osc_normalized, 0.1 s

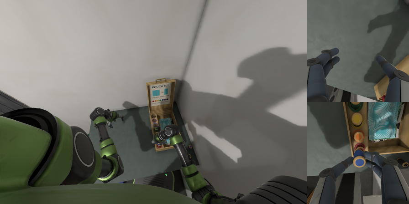R 322 21 167, 0 0 -100, 38 -93 0, 20, tips 0 -17 145, 12 20 146, -12 20 147. L 406 406 167, 0 0 -100, 73 -68 0, 89, tips 0 53 146, 12 -53 147, -12 -52 147. Base. Camera 103 17 1016, 56 12 -82, 22 -98 0

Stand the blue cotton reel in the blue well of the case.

[0.095, 0.036, 0.001, 0.000, 0.000, 0.000, 0.91, 0.000, 0.000, 0.000, 0.000, 0.000, 0.000, 0.000, 0.000, 0.000, 0.000, 0.000, 0.000, 0.000, 0.000, 0.000, -0.42, 0.000, 0.000, 0.000, 0.000, 0.000, 0.000, 0.000, 0.000, 0.000, 0.000, 0.000, 0.000]
